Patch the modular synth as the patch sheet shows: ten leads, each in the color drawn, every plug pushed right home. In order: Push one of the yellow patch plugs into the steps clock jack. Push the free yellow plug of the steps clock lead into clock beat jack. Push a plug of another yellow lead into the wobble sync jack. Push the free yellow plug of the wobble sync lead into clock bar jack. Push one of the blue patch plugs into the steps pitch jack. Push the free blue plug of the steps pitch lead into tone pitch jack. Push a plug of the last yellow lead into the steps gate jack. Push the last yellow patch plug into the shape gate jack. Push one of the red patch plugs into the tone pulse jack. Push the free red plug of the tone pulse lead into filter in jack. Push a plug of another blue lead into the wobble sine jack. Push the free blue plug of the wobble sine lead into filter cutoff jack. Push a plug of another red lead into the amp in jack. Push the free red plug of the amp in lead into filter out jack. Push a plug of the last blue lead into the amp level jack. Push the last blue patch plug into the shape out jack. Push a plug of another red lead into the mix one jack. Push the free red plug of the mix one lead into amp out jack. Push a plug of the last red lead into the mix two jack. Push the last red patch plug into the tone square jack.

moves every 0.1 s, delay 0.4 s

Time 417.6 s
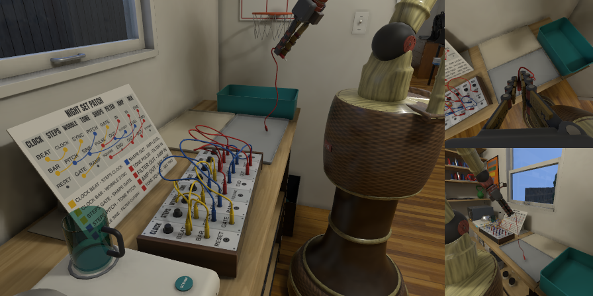C525 R545535510450578539563501578008e655424528

R473543458512486524500
R473546464512486524500
R475546468511487524500
R477544472510488521500
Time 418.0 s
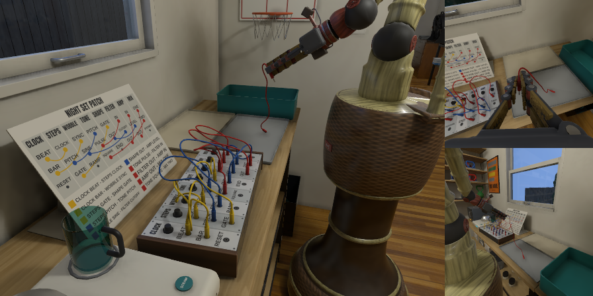C525 R537546491425553539549506587008e639429518

R479541474509489518500
R481541477507491514500
R482544479505494509500
R485542483
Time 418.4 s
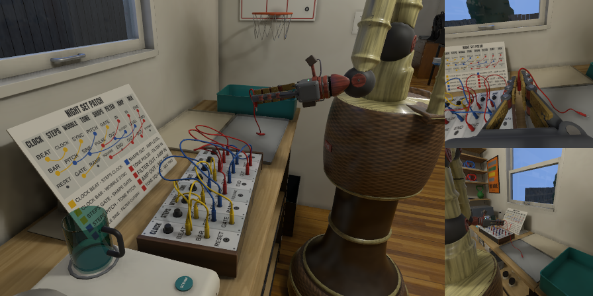C525 R526565476407519531532504595008e617451490

R491533490
R497522497
R500512502
R501505502
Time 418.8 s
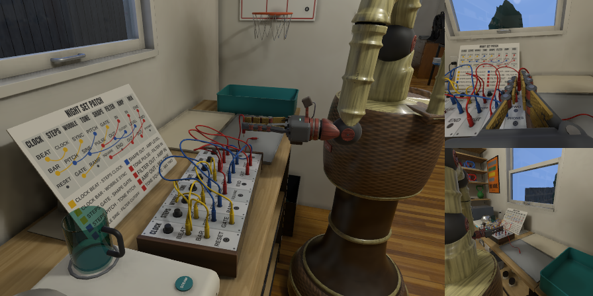C525 R518584465402500522522500598008e603479472

hold
hold
R500498501500500501500
hold
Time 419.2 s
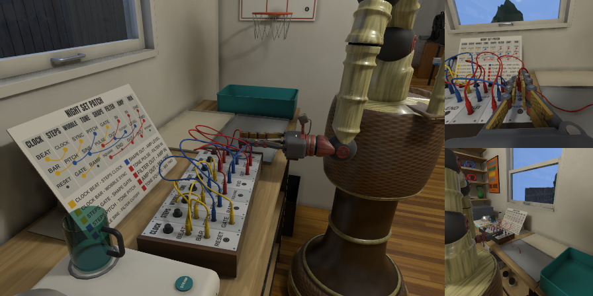C525 R517593464402501521521499598008e598490467

hold
R501501502
R501504502
R501505502
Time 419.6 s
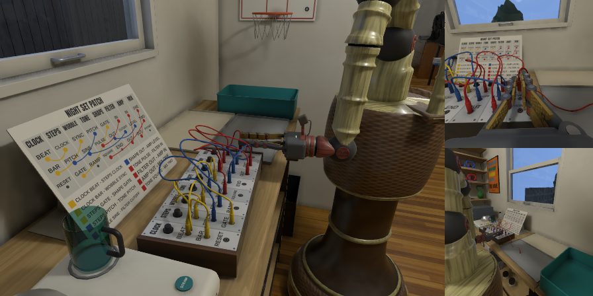C525 R517593463402500521521499598008e598491467

R501504501
R501505501
R501506501
R501507501
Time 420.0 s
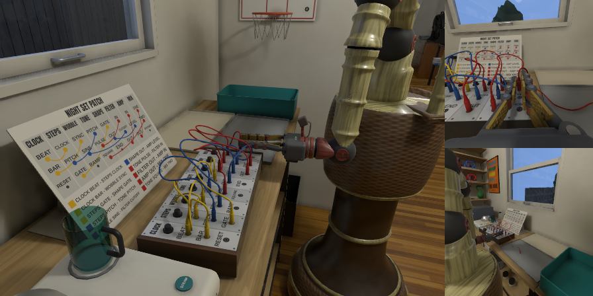C525 R516595464402500521521500598008e598493466

R501507501
R501508501
R501509501
R501508501500500499500
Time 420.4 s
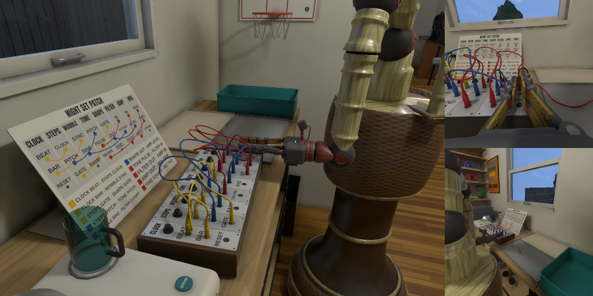C525 R517598464402500521521500598008e597495466

hold
hold
hold
hold
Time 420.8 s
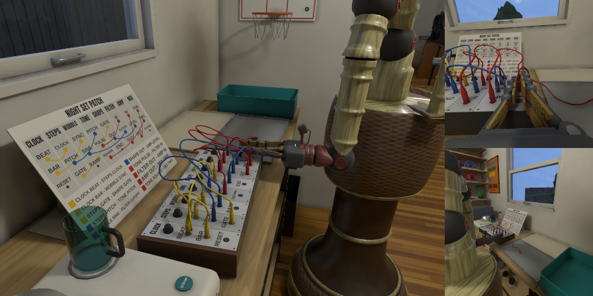C525 R517600464402498522522500598008e596498465

R501501501
R501499501500500498510
R501499501500500498509
hold
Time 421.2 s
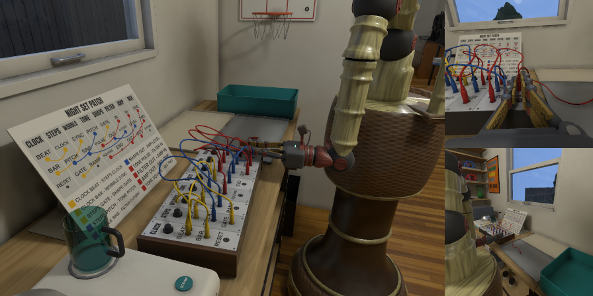C525 R517600464402498522522499598008e596499464

hold
hold
hold
R502497501
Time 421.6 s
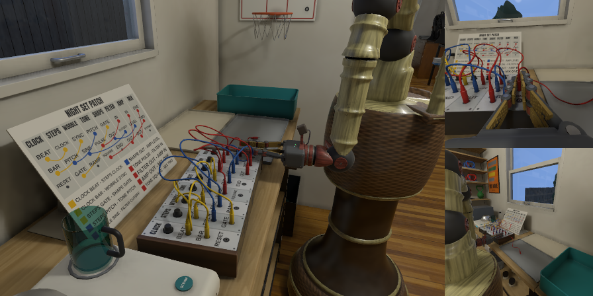C525 R517600464402499522522499598008e596498465

R507497500
R516497498
R534497493e524500492
R549492490500500501507
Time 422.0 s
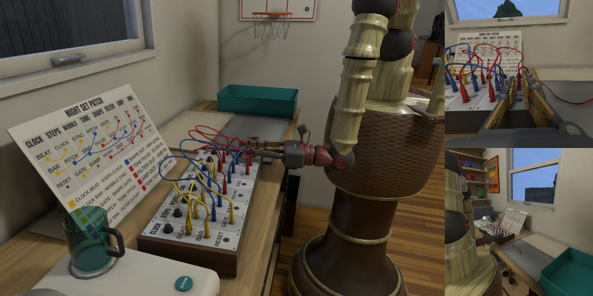C525 R517600464402500522522499598017e597497465

R549475492
R538456496499500500500
R521441503498502500500
R510434508496505500500
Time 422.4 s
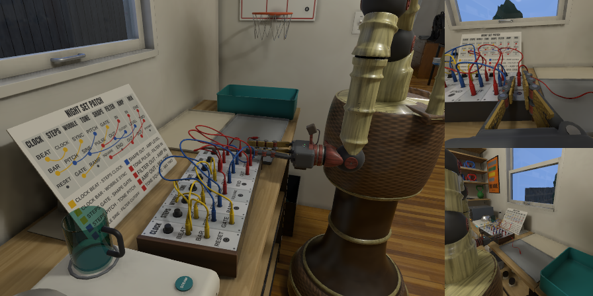C525 R526599462402500522522499598017e602496463

R504434509487514500500
R504440509477524500500
R504451511470531502500
R503461515468534504500
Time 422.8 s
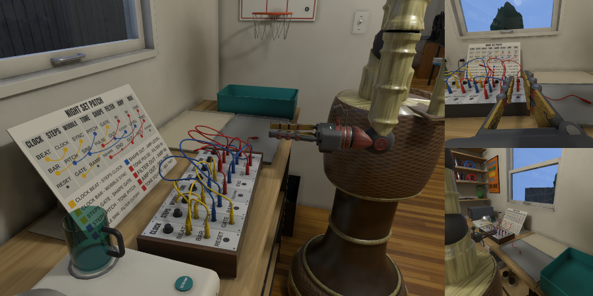C525 R540581461403501522522500597024e615482465

R502471523469535507500
R501478530469536509500
R501487536470537512500
R500494538472537514500
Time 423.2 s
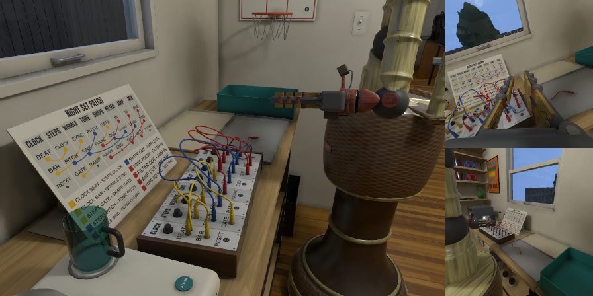C525 R541558466418515555556535575024e622458478

R500501538474538516500
R500504537475538517500
R499505537477539518500
R499505537479540519500
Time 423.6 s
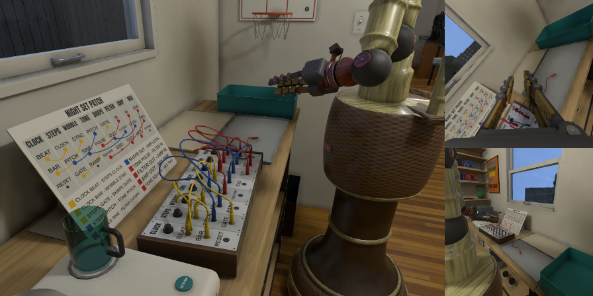C525 R541553479449535579573565519024e617453485

R499505536481540521500
R500505535482541521500
R500505535484541521500
R499505536486542521500
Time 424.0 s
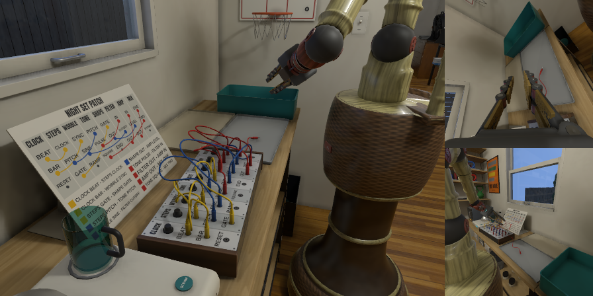C525 R540555494484554582548577458024e611452493

R499505535487543522500
R499505535489544522500
R499506535490544521500
R498509534491545520500
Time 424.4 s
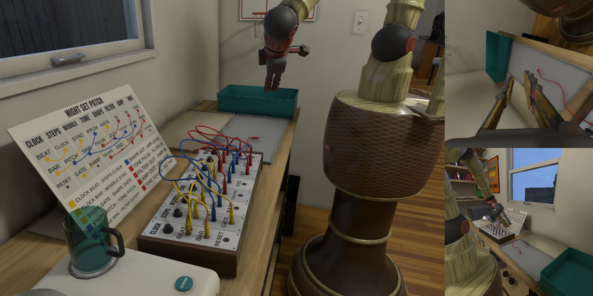C525 R539558506508570571498571430024e609451500

R498512532492546520500
R498517529493546520500
R498523524494546519500
R499528519494547518500
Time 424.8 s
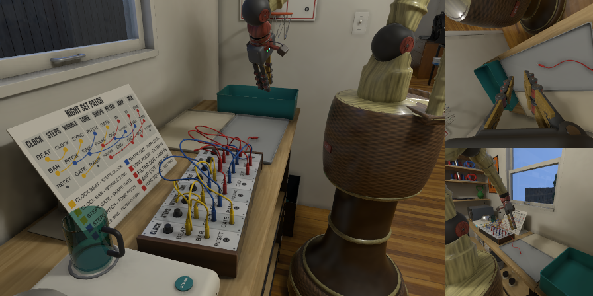C525 R538561520523585547436550441024e609449511

R500532512494548518500
R500535506494548518500
R500541502495547516500
R500546500495544515500
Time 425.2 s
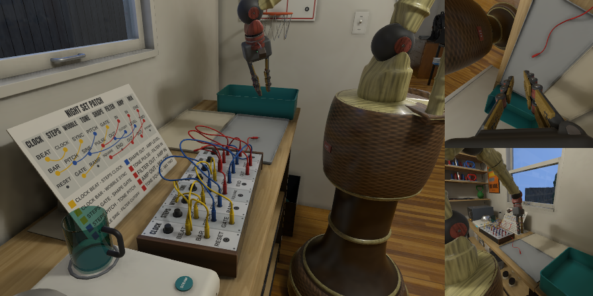C525 R536570531522595522403524493024e611449519

R501546499497531510500
R501540499498516506500
R501528499500505503500
R501515500
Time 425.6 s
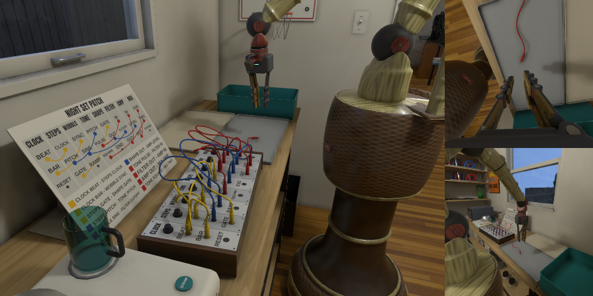C525 R535588533505600502422503563024e613454524

R501504500500500501500
hold
R502499500
hold
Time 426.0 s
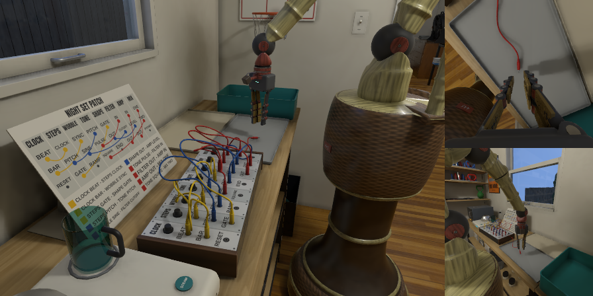C525 R535601533500600500432500574024e610458525

hold
hold
hold
R501499500
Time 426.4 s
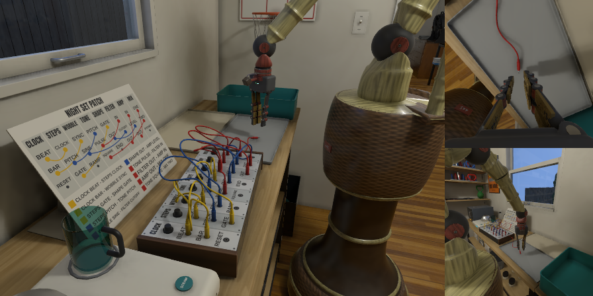C525 R535601533500600500432500574024e610459525

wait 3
R494505494497500504500
R488513489493500508500
R486524487491500510500
R486529489492500510500
R492524493495500506500
R497514498
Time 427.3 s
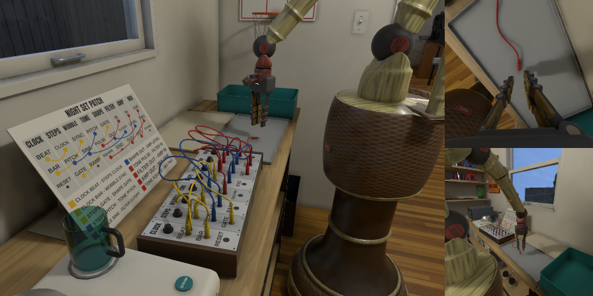C525 R534602532498600498432500574024e610459525

R499504500
hold
hold
R501499500500501501476
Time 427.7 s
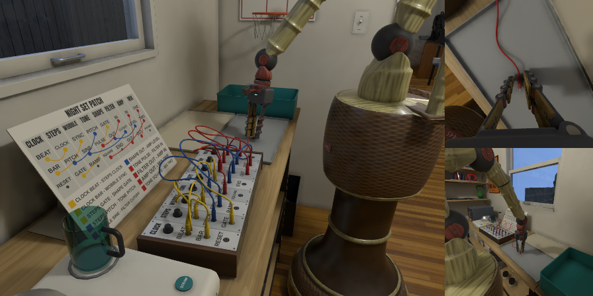C525 R529613527488598488432500574024e606465527

R501499500
R501499501500500500500
R501498501
hold
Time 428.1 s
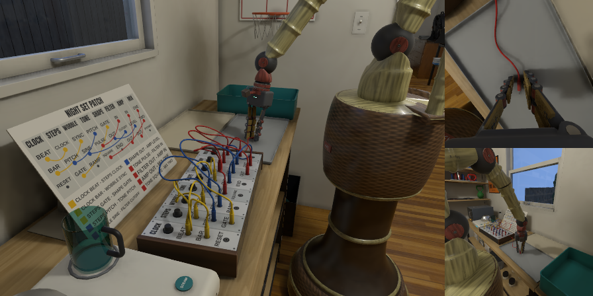C525 R529615527487598488432500574024e605466527

hold
hold
hold
hold
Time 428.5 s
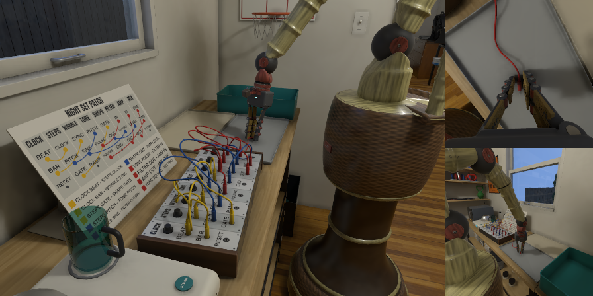C525 R529615527486598488433500574012e605466527

hold
hold
hold
R501491499
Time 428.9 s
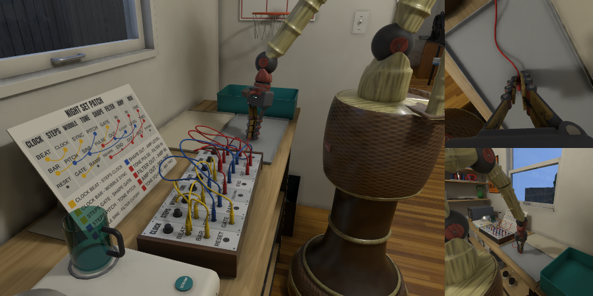C525 R529615527486598488433500574008e605466527

R501481498
R500462495500498500500
R500447493501494499500
R499436492503483497500
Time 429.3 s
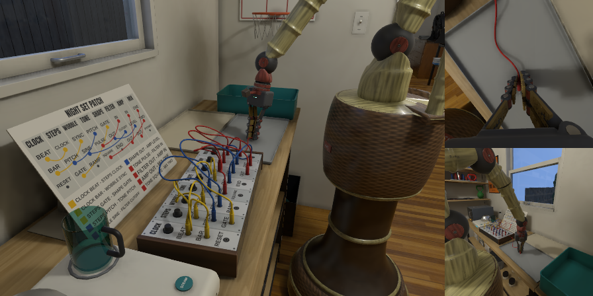C525 R529615527486598488433500574008e605466527

R500435492505470493500
R500441493507459491500
R499448493509454490500
R499453490509452489500
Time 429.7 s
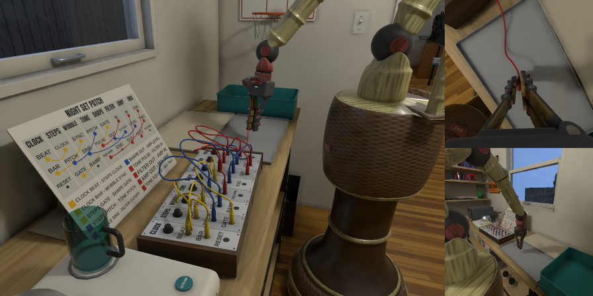C525 R529598525487598488428499570008e614456524

R498456485509451488500
R497463476509451488500
R495471468509451488500
R493482461509451487500
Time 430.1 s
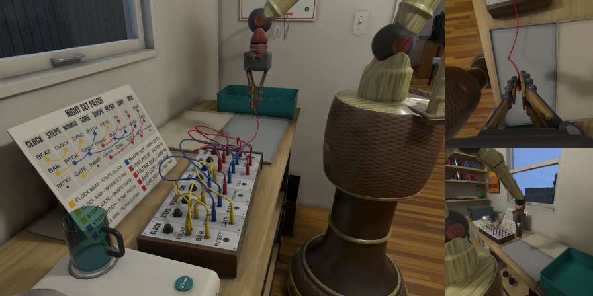C525 R529578522500600495404502528008e615450523

R491490458509452486500
R491496457510453486500
R491497457510454486500
R491497457511454486500
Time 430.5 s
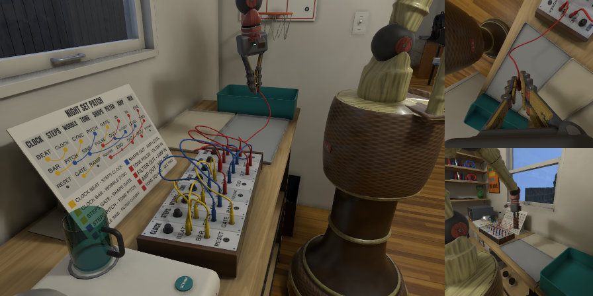C525 R527563513514598514409518463008e610446517

R491497458512455486500
R491497458513455486500
R490497458514456485500
R490497458515457485500
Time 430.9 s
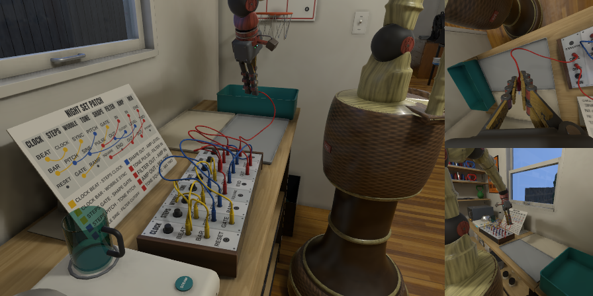C525 R524560495515591539457541420008e600449504

R490497458517458485500
R490496458518458486500
R490496457520459487500
R490496457521460488500
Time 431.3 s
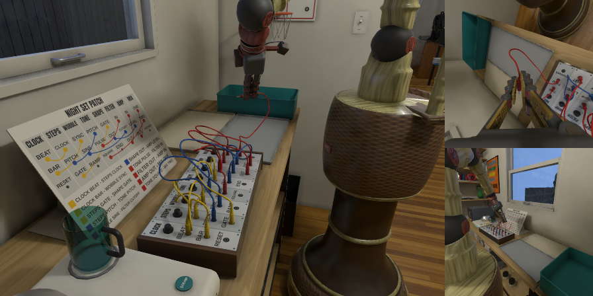C525 R520560477501579561521559422008e595454489

R490497457523461488500
R489496457524461489500
R489496457525462491500
R489496457526463493500
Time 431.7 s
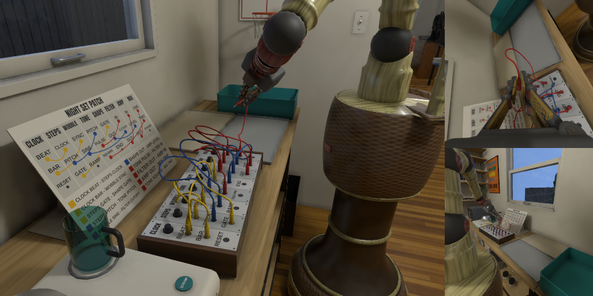C525 R515558456471561574572565475008e596461470

R490497457528464494500
R489497456529465496500
R490501457529465499500
R492515460529467501500
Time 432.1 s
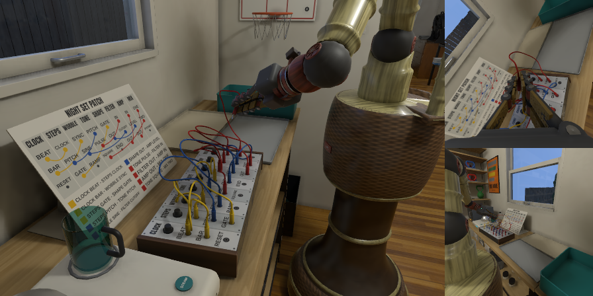C525 R510558438439542568577551538008e601466460

R496532464527470502500
R500549477520478503500
R505559490512486502500
R511558499505493501500
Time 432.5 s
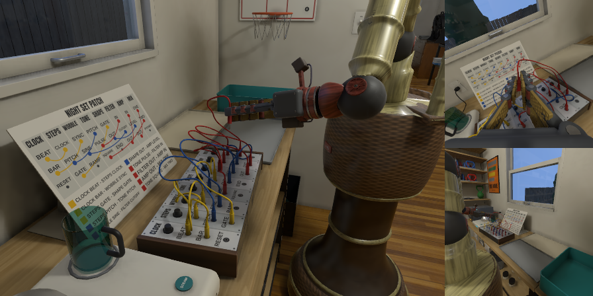C525 R506558419413521544548522585008e604471454

R516548500
R517533500
R515520499500500500500
R510510500
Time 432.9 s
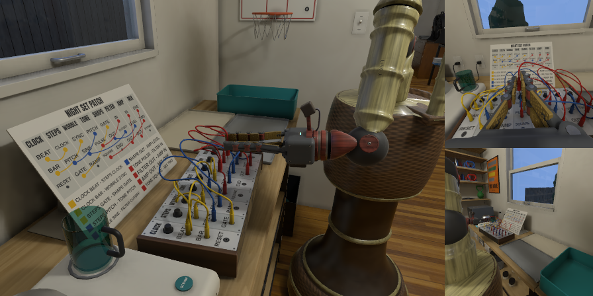C525 R507578409403509523523499597008e602487446

R506505501
R503501501
hold
hold
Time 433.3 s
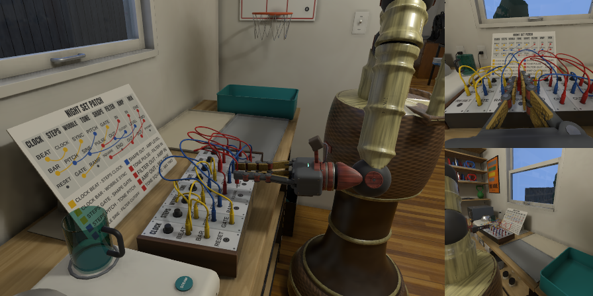C525 R513591408403508522522498598008e603494442

hold
hold
hold
R501497502
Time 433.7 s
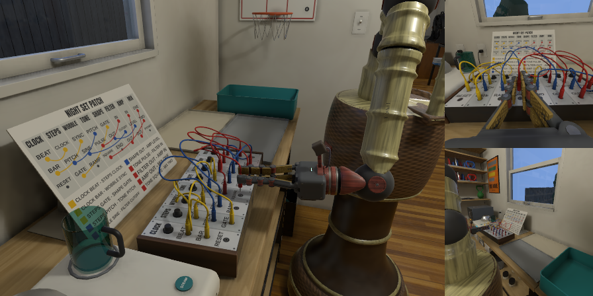C525 R514593408403508522522498598008e604496442

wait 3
R502502502
R502505502500500499500
R502506502
R501504501
R501505502
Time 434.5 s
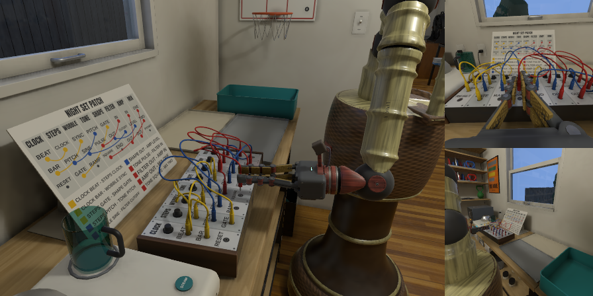C525 R514593409403508522522498598008e604496442

R501505501
R501506501
R501506501
R501507501
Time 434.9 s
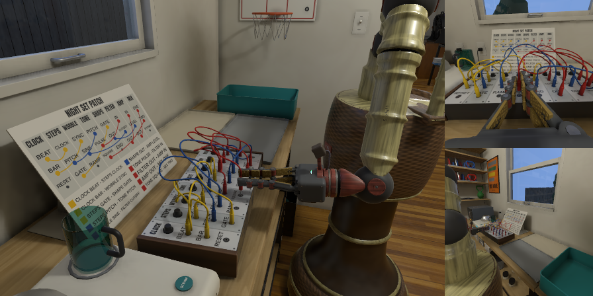C525 R514595409403509522522498598008e604497441

R501507501
R501509501500499499500
R501510501
hold
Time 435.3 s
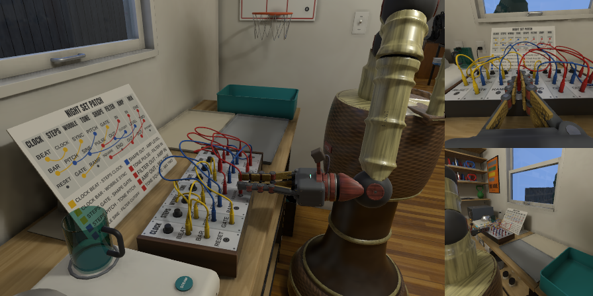C525 R514598409403509522522498598008e603500440

R501508502
hold
hold
R501503502
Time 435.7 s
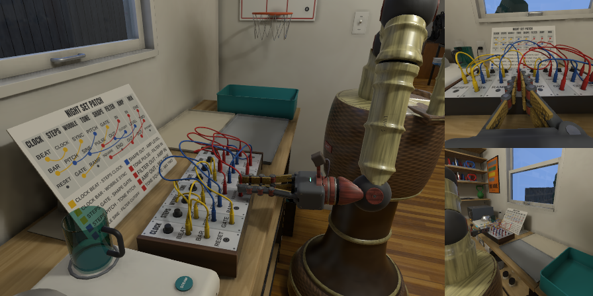C525 R514599409403507522521498598008e603502440

R501499502499500497510
R501498502499500498509
hold
hold
